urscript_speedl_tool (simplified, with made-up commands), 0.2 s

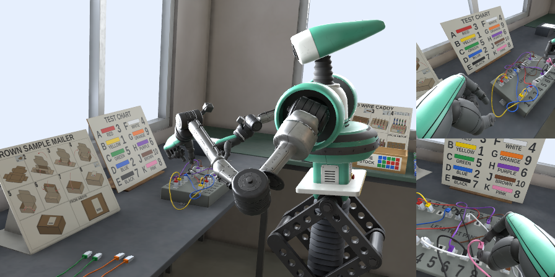R 72 541 2032, -17 88 -44, -91 3 42, 2, tips 14 34 125, 16 57 126, 7 45 64, -10 43 57, -22 41 52. L -44 435 1677, 32 87 36, 73 1 -68, 9, tips 15 -30 124, 15 -64 125, 6 -44 74, -10 -40 66, -21 -39 59. Base. Camera 635, 1 21 98, 100 -6 0

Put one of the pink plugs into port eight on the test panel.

right: speedl(in_tool([-0.023, 0.001, 0.051, 0.00, 0.00, 0.00]), a=5)
right: rq_move(255)
right: set_thumb([0.000, 0.000, 0.000])
right: set_index([0.000, 0.000, 0.000])
right: set_middle([0.000, 0.000, 0.000])
right: set_ring([0.000, 0.000, 0.000])
right: set_little([0.000, 0.000, 0.000])
left: speedl(in_tool([0.000, 0.000, 0.000, 0.00, 0.00, 0.00]), a=5)
left: rq_move(231)
left: set_thumb([0.000, 0.000, 0.000])
left: set_index([0.000, 0.000, 0.000])
left: set_middle([0.000, 0.000, 0.000])
left: set_ring([0.000, 0.000, 0.000])
left: set_little([0.000, 0.000, 0.000])
set_base([0.000, 0.000, 0.00])
